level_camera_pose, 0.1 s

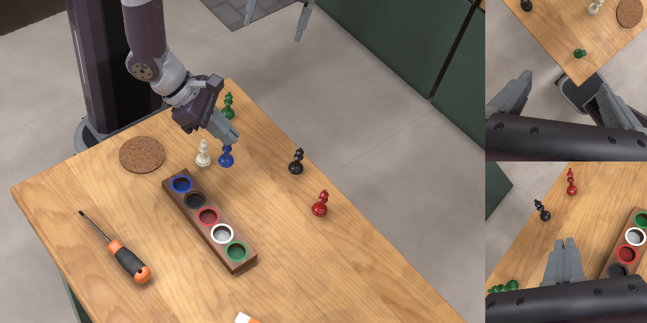R 44 954 741, 67 72 -17, -25 0 -97, 3. L 125 860 953, -17 95 -26, -97 -11 23, 94. Camera 1084, 6 81 58, 100 -7 0
R511738435567572483475500403003 L531715488483595474403489523094

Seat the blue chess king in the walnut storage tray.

R500737429566572478469500405000 L531715488483595474403490523094
